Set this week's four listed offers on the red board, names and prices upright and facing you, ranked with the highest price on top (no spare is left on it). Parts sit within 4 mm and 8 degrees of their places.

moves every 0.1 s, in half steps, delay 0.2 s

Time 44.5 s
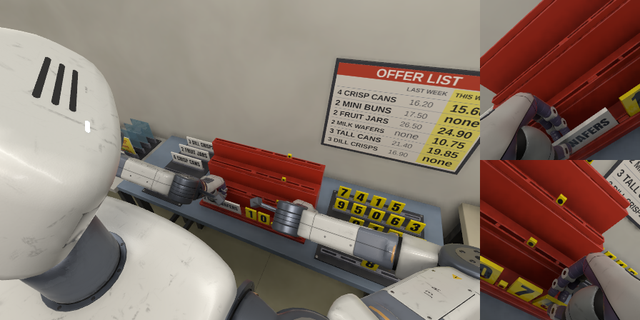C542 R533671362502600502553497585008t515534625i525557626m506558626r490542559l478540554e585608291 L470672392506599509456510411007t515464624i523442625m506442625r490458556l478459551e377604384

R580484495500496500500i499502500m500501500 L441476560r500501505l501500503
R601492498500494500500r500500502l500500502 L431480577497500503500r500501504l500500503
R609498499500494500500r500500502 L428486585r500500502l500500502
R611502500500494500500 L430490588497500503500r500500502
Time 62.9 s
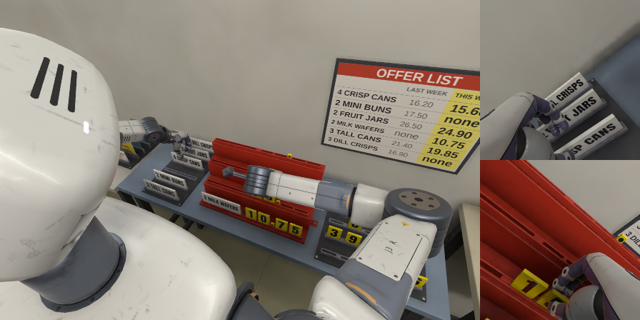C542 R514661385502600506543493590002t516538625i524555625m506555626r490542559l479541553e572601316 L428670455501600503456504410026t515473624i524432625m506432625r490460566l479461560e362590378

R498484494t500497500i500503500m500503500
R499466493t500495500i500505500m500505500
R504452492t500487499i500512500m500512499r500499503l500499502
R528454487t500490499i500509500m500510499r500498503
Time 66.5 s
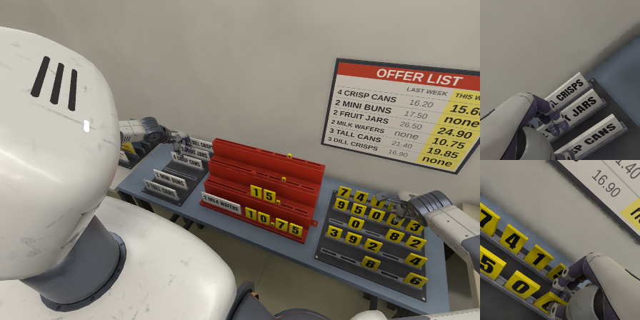C542 R614676369502600503544496590004t515537625i524556626m507556626r490540566l479539559e594594270 L428670455501600503456504410026t515473624i524432625m506432625r490460566l479461560e362590378

hold
R500500500t501507498r500500497l501500497
R500490500i499497499m500497499r500500497
R500476500r500500497l501501498
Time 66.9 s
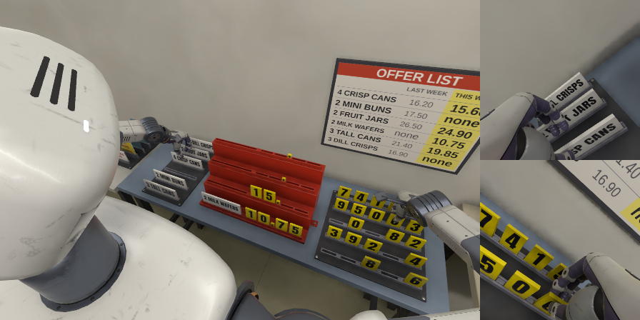C542 R614677369502600503544496590002t515538624i524555626m506555625r490540564l479539558e594595270 L428670455501600503456504410026t515473624i524432625m506432625r490460566l479461560e362590379

R500454500
R500436500r500501498l500501498
R496434498
R484440500
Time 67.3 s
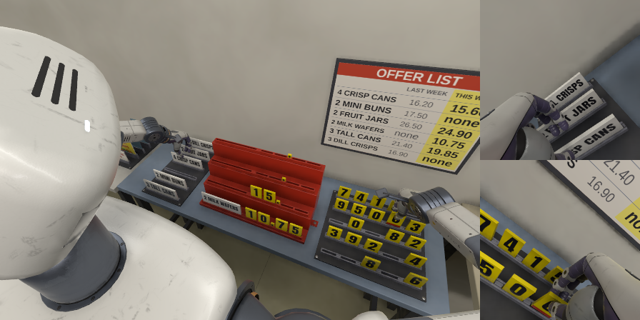C542 R614672369501600503544496590003t515538624i523556626m506555626r490540561l479540555e595593269 L428670455501600503456504410026t515473624i524432625m506432625r490460566l479461560e362590378

R459458501
R430472504
R407480505e501490504
R397482506 Le501494502
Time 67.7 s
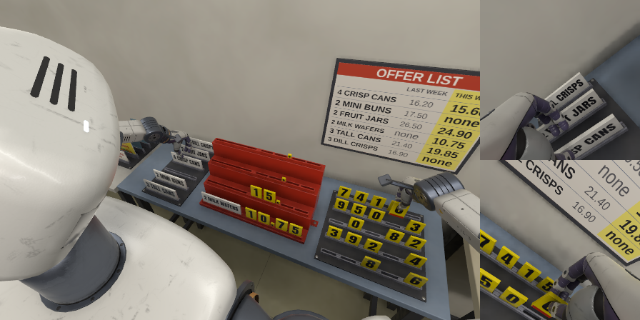C542 R610660369502600504544496590003t515538624i523556626m506555626r490541560l479540554e596589265 L428670455501600503456504410026t515473624i524432625m506432625r490460566l479461560e362590378

R392486505 L500500500
R392488505500500500500
R390492504
R393490504
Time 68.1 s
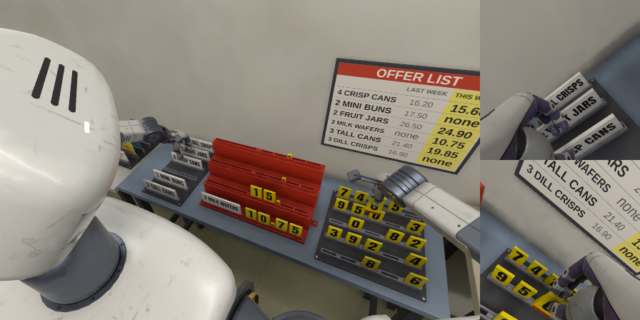C542 R590656370502600504544496589003t515538624i523556626m506555626r490541560l479540554e596587267 L428670455502600503456504410026t515473624i524432625m506432625r490460566l479461560e362589379

R392488505
R392488508
R391490511
R392492515500498500500
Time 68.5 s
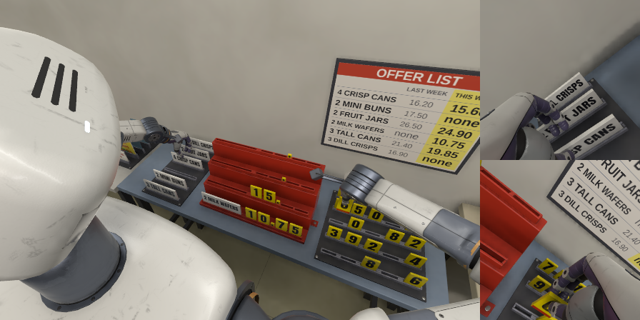C542 R567653371502600504545495589003t515538624i523556626m506555626r490541560l479540554e595589275 L428670455501600503456504410026t515473624i524432625m506432625r490460566l479461560e362589379

R395496521
R396498526
R409502525500500500500
R424508522
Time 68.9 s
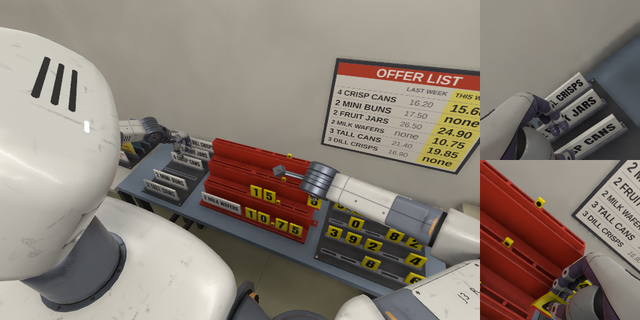C542 R544652374502600504544495590003t515538624i523556626m506555626r490541560l479540554e590591290 L428670455501600503456504410026t515473624i524432625m506432625r490460566l479461560e362589379

R452514515
R475518508
Rt500505499i500497499
hold
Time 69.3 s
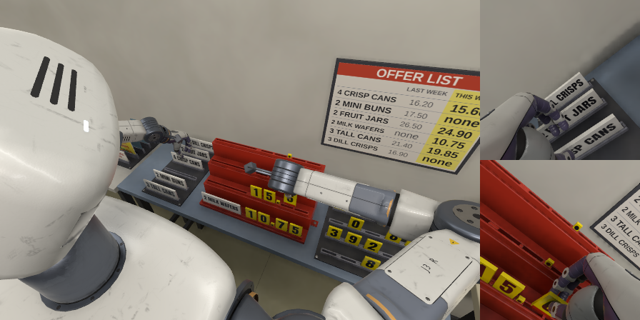C542 R529653378502600504544495590003t515538624i523556626m506555626r490541560l479540554e583595303 L428670455501600503456504410026t515473624i524432625m506432625r490460566l479461560e362589379

R500500500
R500500500
hold
hold
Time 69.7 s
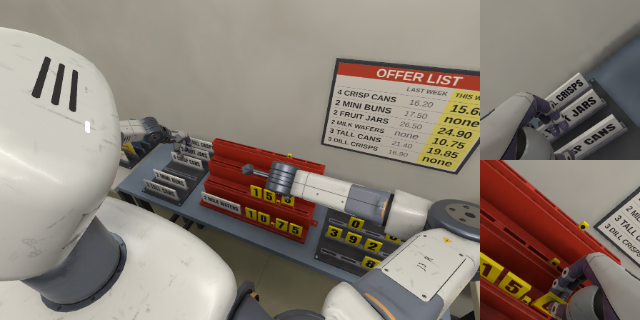C542 R528655379502600504544495590003t515538625i524555626m506555626r490541560l479540554e582596304 L428670455501600503456504410026t515473624i524432625m506432625r490460566l479461560e362589379

R500502500
R498506501
R498510501
R501512502
R500514500
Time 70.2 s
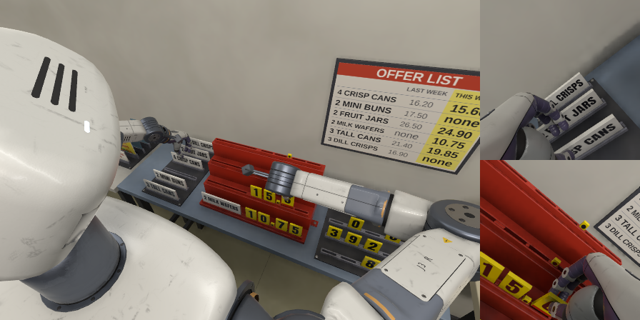C542 R528655379502600504544495590003t515538625i524555626m506555626r490541560l479540554e582596304 L428670455501600503456504410026t515473624i524432625m506432625r490460566l479461560e362589379

R500514500
R500514500
R500510500
hold
